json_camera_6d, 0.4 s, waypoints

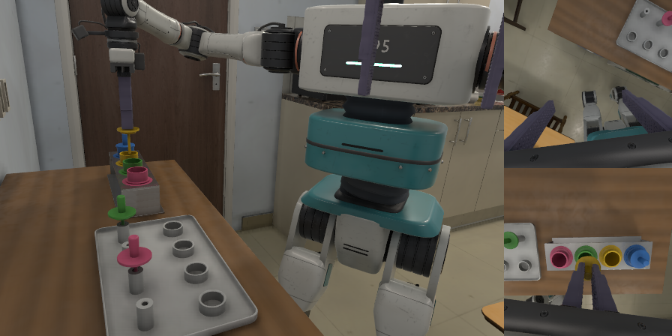R -292 -106 840, -5 95 31, -27 -31 91, 13. L 209 -94 440, -5 95 32, -85 -20 48, 128. Base. Camera 367, 5 -95 -32
{"right": {"position": [-0.292, -0.106, 0.840], "rotation": [-0.961, 0.043, -0.273, -0.273, -0.310, 0.911], "gripper": 0.013}, "left": {"position": [0.209, -0.094, 0.440], "rotation": [-0.517, 0.248, -0.819, -0.854, -0.204, 0.478], "gripper": 0.128}, "base": [0.000, 0.000, 0.000]}

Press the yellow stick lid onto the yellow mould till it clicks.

{"right": {"position": [-0.313, -0.124, 0.895], "rotation": [-0.963, 0.038, -0.266, -0.264, -0.317, 0.911], "gripper": 0.008}, "left": {"position": [0.209, -0.094, 0.440], "rotation": [-0.517, 0.247, -0.819, -0.855, -0.203, 0.478], "gripper": 0.128}, "base": [0.000, 0.000, 0.000]}
